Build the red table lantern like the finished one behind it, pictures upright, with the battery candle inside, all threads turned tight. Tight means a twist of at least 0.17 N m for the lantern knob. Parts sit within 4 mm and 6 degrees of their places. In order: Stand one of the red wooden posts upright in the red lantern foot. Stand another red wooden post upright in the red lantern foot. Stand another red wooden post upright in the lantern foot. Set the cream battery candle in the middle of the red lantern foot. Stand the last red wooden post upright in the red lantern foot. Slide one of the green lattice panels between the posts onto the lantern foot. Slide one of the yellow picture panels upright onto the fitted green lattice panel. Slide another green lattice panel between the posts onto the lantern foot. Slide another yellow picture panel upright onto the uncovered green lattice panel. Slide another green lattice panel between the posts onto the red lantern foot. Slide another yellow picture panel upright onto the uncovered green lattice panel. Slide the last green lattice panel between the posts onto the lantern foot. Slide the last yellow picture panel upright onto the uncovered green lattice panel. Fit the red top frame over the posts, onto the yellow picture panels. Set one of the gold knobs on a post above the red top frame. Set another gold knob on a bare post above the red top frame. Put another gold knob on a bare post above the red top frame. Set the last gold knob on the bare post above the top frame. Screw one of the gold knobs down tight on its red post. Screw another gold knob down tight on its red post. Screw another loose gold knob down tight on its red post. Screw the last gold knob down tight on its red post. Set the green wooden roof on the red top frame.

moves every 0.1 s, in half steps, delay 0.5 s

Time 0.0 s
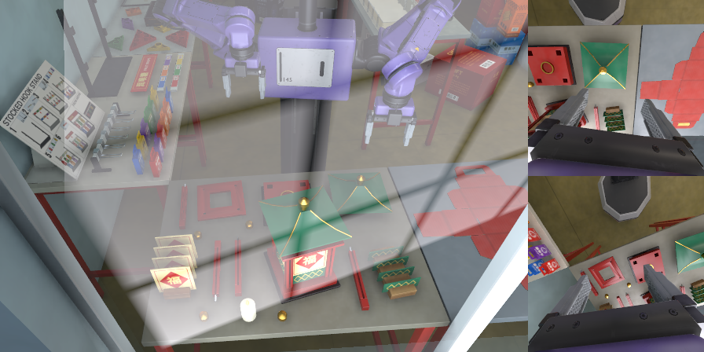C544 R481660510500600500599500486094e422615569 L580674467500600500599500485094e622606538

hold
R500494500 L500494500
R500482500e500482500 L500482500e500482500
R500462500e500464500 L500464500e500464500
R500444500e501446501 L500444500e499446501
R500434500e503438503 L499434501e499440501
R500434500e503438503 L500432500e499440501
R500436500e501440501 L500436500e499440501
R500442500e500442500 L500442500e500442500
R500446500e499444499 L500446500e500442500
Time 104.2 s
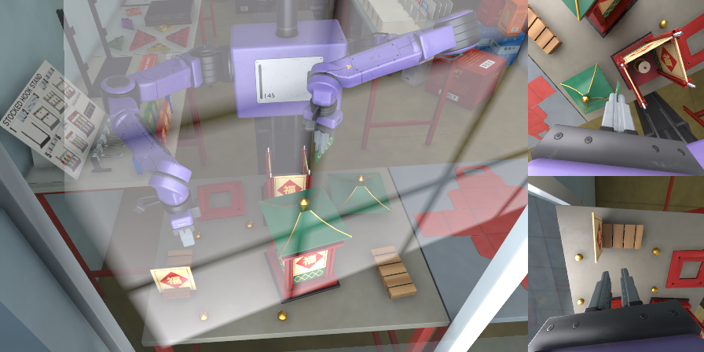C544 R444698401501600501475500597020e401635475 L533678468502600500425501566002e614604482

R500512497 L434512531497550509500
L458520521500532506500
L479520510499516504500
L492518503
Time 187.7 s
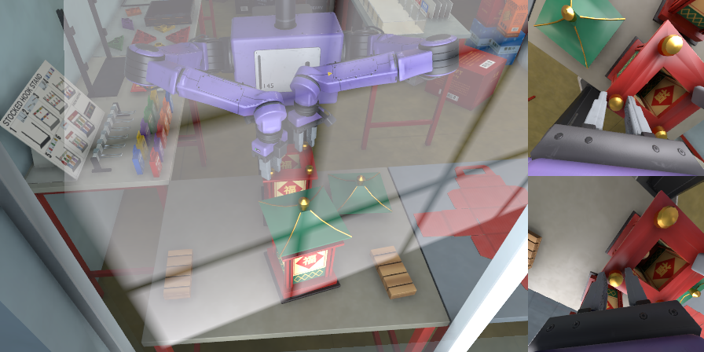C544 R499690455500600500557500582033e421617480 L525690483500600500420500440034e607618484

R500500500500342500500e496556493 L500498500501342501500e468434536
R500500500500342500500 L500500500500342500500
R499500501500342500500e497556494 L500500500500342500500e457436542
R499500501500344500500 L500500500500344500500
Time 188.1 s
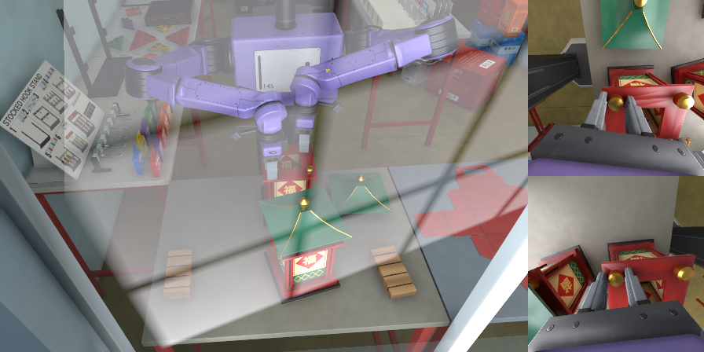C544 R499690455500600500476500597033e419626478 L525690483500600500493500400034e604608488

R499500501500344500500e500554497 L500498500500344500500e450438549
R500500500500342500500 L500498500500344500500
R500502500500342500500e504556498 L500498500500342500500e440442556
R500502500500368500500 L500500500500368500500
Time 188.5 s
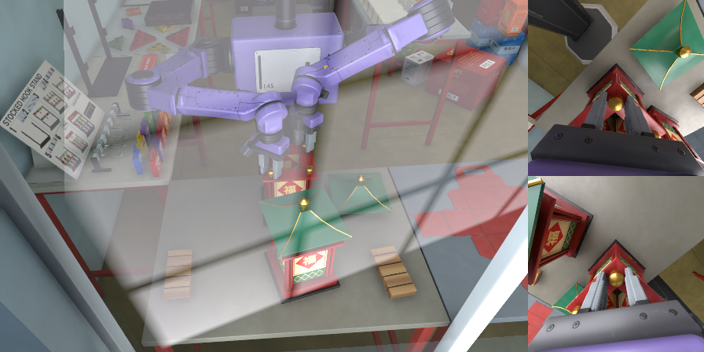C544 R499690455500600500411500545033e418634477 L525690484500600500571500429034e599597494

R500500500500414500500 L500500500500412500500
R500500500500482500467 L500500500500482500466
R501500499500556500500e497482500 L501500499500556500500e528520477
R501500499500610500500 L501500499500612500500
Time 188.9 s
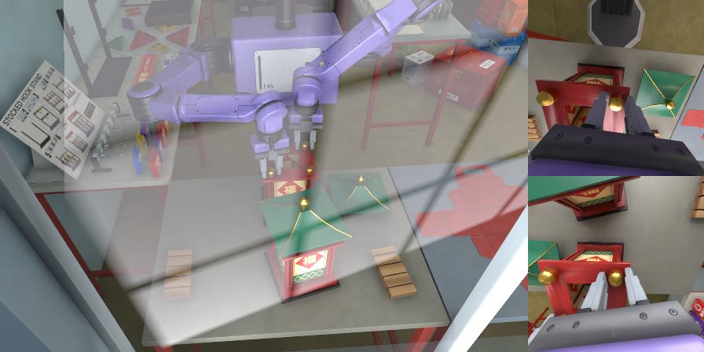C544 R499690455500600500407500463033e418642476 L525690484500600500600500506034e591587501

R501500499500642500500e494456503 L501500499500644500500e562556443
R501500499500654500500 L501500499500654500500
R500500500499658499500e496452504 L500500500500656500500e560568444
R500500500499658499500 L500500500500656500500
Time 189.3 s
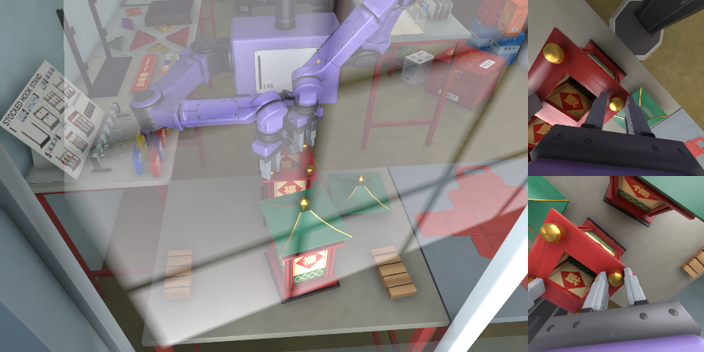C544 R499690455500600500441500419024e419647476 L525690484500600500581500559024e584581507

R500500500499658499500e500452506 L500500500500658500500e548572452
R500500500500658500500 L500500500500658500500
R500500500500658500500e506452506 L500500500500658500500e537572461
R500500500500658500500 L500500500500658500500
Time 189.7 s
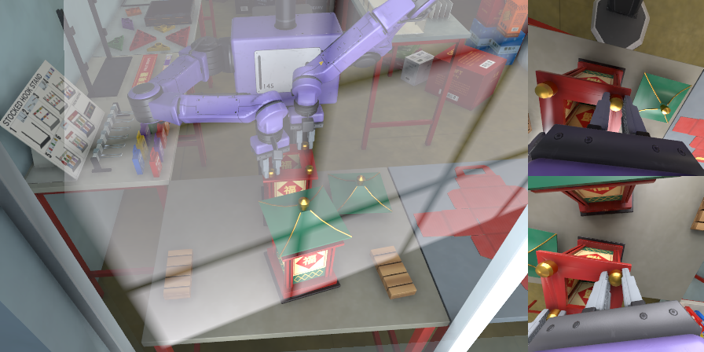C544 R499690455500600500404500471024e418641476 L525690484500600500600500497024e592588500

R500500500500658500500e507452507 L501500499500658500500e528574468
R500500500500658500500 L500500500500656500500
R500500500500658500500e510450510 L500502500500656500500e522570474
R500500500500658500500 L500502500500656500500
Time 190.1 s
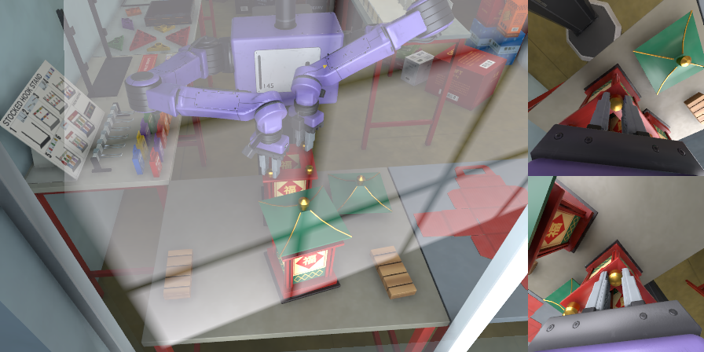C544 R499690455500600500415500553024e418633477 L525690484500600500564500423024e600598493

R500500500500658500500e514448511 L500502500500658500500e515568478
R500500500500658500500 L500500500500658500500
R500500500500658500500e519448515 L500500500500658500500e514566483
R500500500500658500500 L500500500500658500500
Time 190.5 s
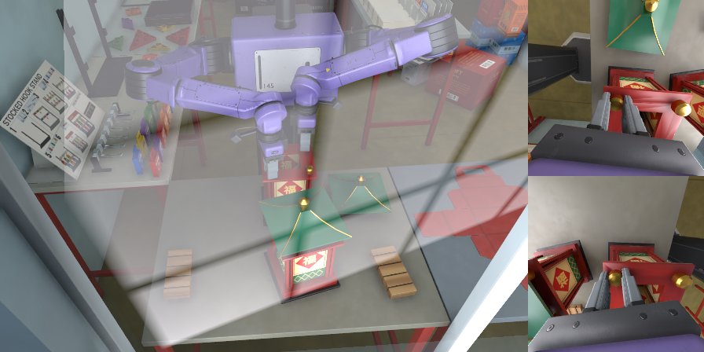C544 R499690455500600500484500599024e419625478 L525690484500600500484500401024e605609487

R500500500500658500500e524446518 L500500500500658500500e508568486
R500500500500632500500 L500500500500632500500
R500500500500588500500 L500500500500588500500
R500500500500518500510 L500500500500518500510
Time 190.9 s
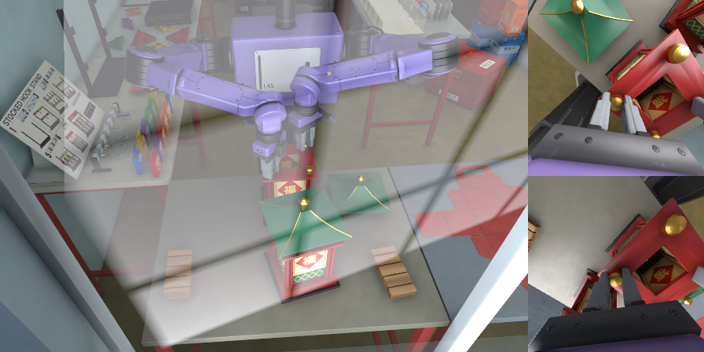C544 R499690455500600500564500577024e421616480 L525690483500600500416500446024e607619484

R499500501500444500509e487524490 L500500500500444500500e499478507
R499500501500388500500 L500500500500388500500
R500500500500358500500e474558481 L500500500500358500500e495446511
R499500499500346500500 L500500500500346500500
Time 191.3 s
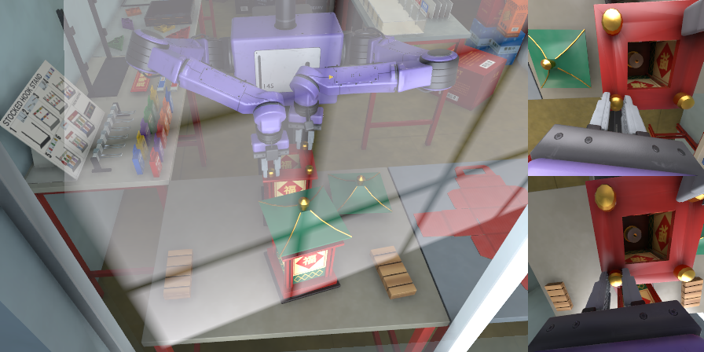C544 R499690455500600500600500504024e425608483 L525690483500600500404500527024e609629482

R499500499500344500500e478562482 L500500500500344500500e490440516
R500500500500342500500 L500500500500342500500
R500500500500342500500e484558485 L500500500500342500500e485438519
R500500500500342500500 L500498500500342500500
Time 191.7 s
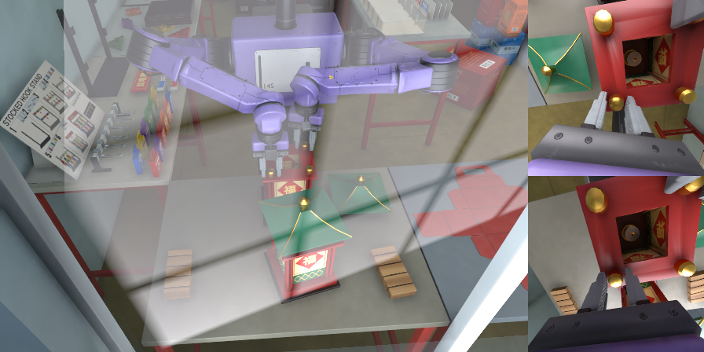C544 R499690455500600500599500513033e424608482 L525690483500600500402500518034e609628482

R500500500500342500500e488556489 L500498500500342500500e482438522
R500500500500342500500 L500500500500342500500
R500500500500342500500e493556490 L500500500501342501500e477438527
R500500500500342500500 L500500500501342501500
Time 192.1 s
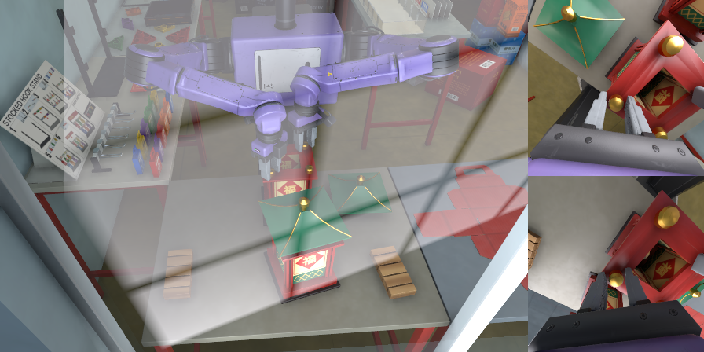C544 R499690455500600500557500582033e421618480 L525691483500600500420500440034e607618484

R500500500500344500500e496556493 L500500500500342500500e470434535
R500500500500344500500 L500498500500342500500
R500500500500342500500e497556494 L500498500500342500500e460434542
R499500499499342499500 L500498500500344500500
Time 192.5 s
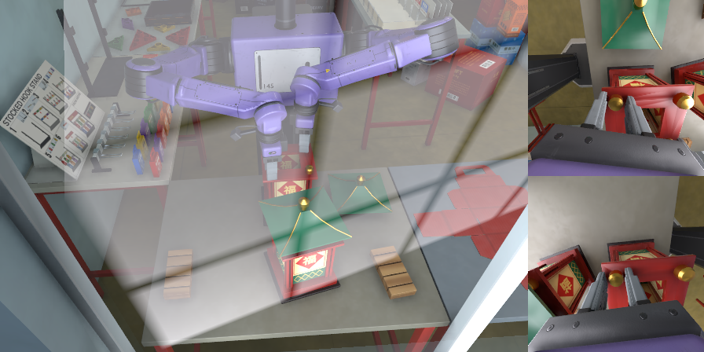C544 R499690455500600500476500597033e419626478 L525690483500600500493500400034e604608488

R500502500500342500500e500554497 L500500500500344500500e450436549
R500502500500342500500 L500500500500344500500
R500500500500342500500e504554498 L500500500500342500500e442442555
R500500500500368500500 L500498500499368501500
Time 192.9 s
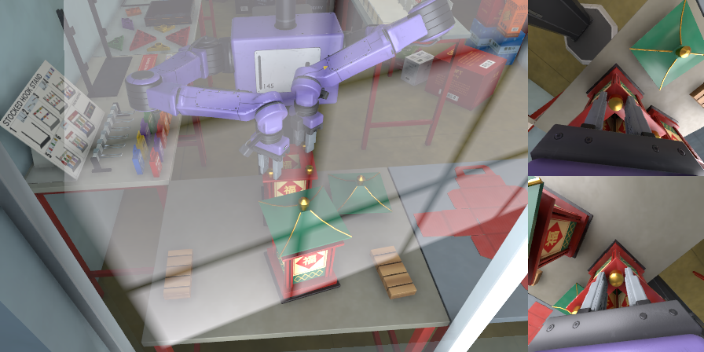C544 R499690455500600500411500546033e418634477 L525691483500600500571500429034e599598493

R500500500500414500500 L500498500499412501500
R500500500500458500500
hold
hold
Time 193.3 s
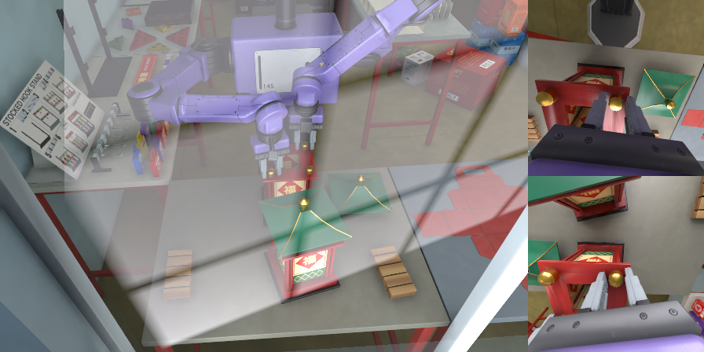C544 R499690455500600500407500463033e418642476 L525691483500600500600500506034e591587501

hold
R499500501500548500467 L500500500500548500466
R499500501500594500500e496472502 L499500501500596500500e543536458
R500500500500636500500 L500500500500636500500
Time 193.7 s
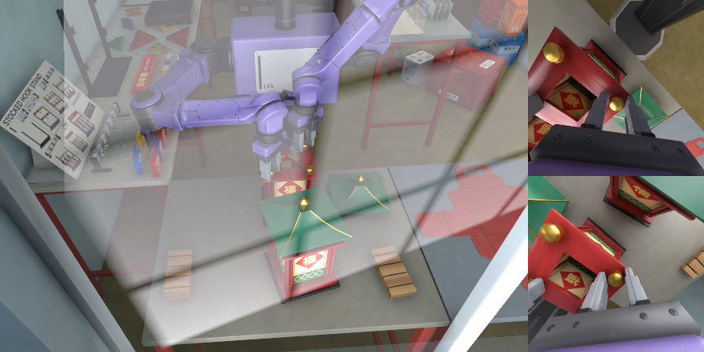C544 R499690454500600500442500418033e419647476 L525690483500600499580500560034e585581507

R501500499500652500500e496454502 L501502499500652500500e562564441
R500500500500656500500 L501502499500656500500
R500500500499658501500e499450504 L500502500500656500500e554572446
R500500500499658501500 L500502500500656500500
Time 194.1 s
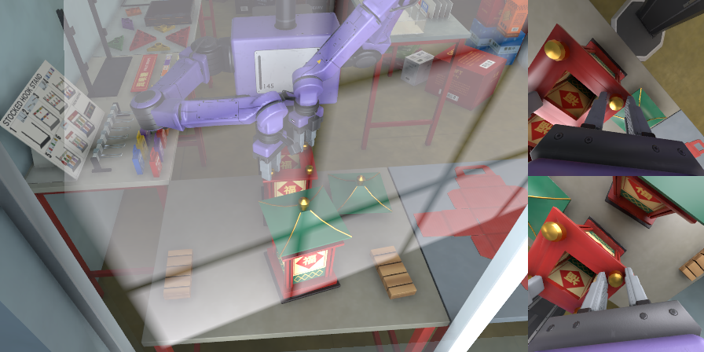C544 R499690454500600500441500419024e419647476 L525690483500600500581500559032e585581507

R500500500500658500500e502452504 L500502500500656500500e544574454
R500500500500658500500 L501502499500658500500
R500500500500658500500e504452507 L501502499500658500500e535572464
R500500500500658500500 L501502499499658499500e529570467
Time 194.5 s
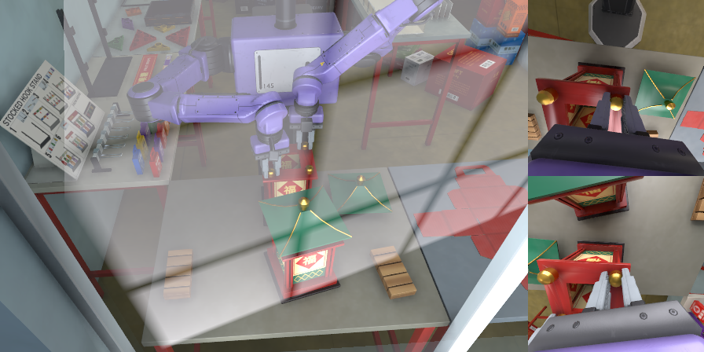C544 R499690454500600500402500482023e418640476 L525690483500600500599500487023e594589499

R500500500500658500500 L500502500499658499500
R500500500500658500500e510448510 L500502500499658499500e523568473
R500500500500658500500 L500502500500658500500
R500500500500658500500e514450511 L500502500500658500500e518570478
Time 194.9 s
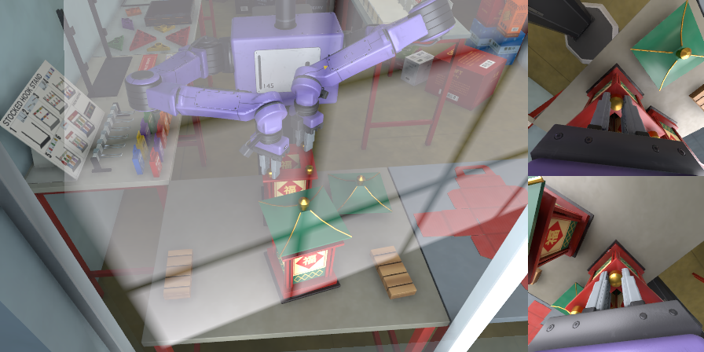C544 R499690455500600500421500562023e418632477 L525690484500600500556500417023e601600492

R500500500500658500500 L500502500500658500500
R500500500500658500500e519448512 L500502500500658500500e514568483
R500500500500658500500 L500502500500658500500
R500500500500658500500e524446515 L500502500500658500500e508566486
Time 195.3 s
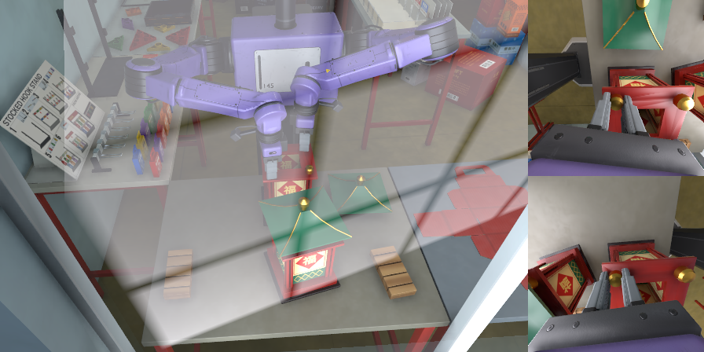C544 R499690455500600500495500600023e419624478 L525690484500600500474500403023e605611487

R500500500500650500500 L500502500500650500500
R500500500500610500500 L500502500500610500500
R500500500500556500510 L500502500500556500510
R500500500500478500500e496512496 L500502500500478500500e500496500
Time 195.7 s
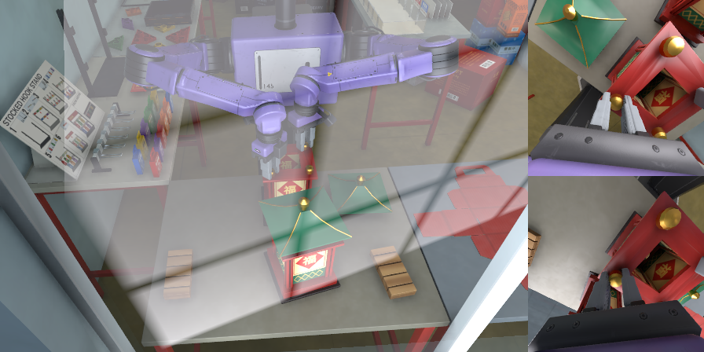C544 R499690455500600500572500570023e421615480 L525690483500600500410500456023e608621484

R500500500500414500500 L500500500500414500500
R499500499500370500500e476554482 L500498500500370500500e496452510
R499500499500350500500 L499498501500350500500
R499500499500344500500e476562482 L499500501500344500500e492440514
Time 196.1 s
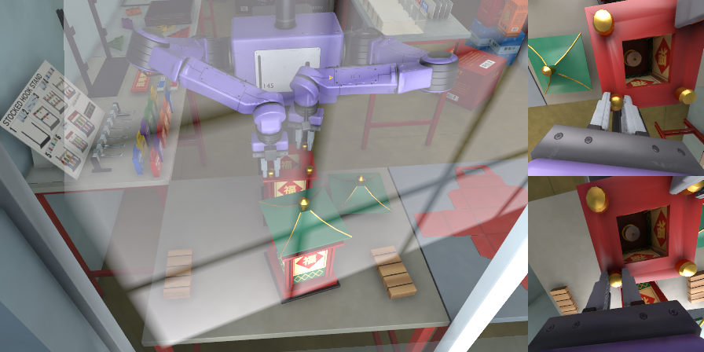C544 R499690455500600500600500497023e425607483 L525690483500600500406500534023e609630482

R500500500500344500500 L500500500500342500500
R500500500500344500500e481560485 L500500500501342501500e489440517
R500500500500342500500 L500498500501342501500
R500500500500342500500e487556488 L500498500500342500500e483438520
